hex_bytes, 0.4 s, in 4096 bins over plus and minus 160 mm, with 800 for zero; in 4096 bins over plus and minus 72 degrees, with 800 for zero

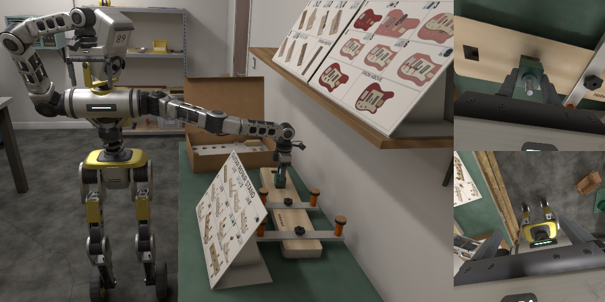R -457 272 1110, 0 100 0, -99 0 -13, 110. L 261 684 1232, 1 100 0, 5 0 -100, 43. Base. Camera 783, 2 42 91, 100 -4 0

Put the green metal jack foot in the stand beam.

8008008008008008000008057FA8258008007F9B27800800800
